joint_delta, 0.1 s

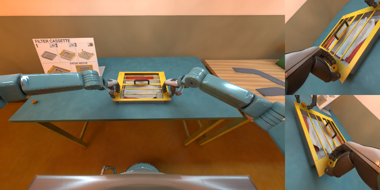R joints 63 43 -66 100 53 -59 23, 541 -162 60, 0 -1 -100, 85 52 0, 33, tips 15 23 124, 24 71 126, 6 71 126. L joints 90 45 -104 105 48 -51 62, 536 174 60, -1 0 -100, -96 27 1, 34, tips 16 -23 124, 24 -72 125, 7 -71 125. Torso joints 331. Base. Head 0 50. Camera 137 0 522, 64 0 -77, 0 -100 0

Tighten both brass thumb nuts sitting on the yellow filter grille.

R543502474409747549135501t499499501m500500500 L479445526508431308760501t500500500i500500500m500500500 E499500
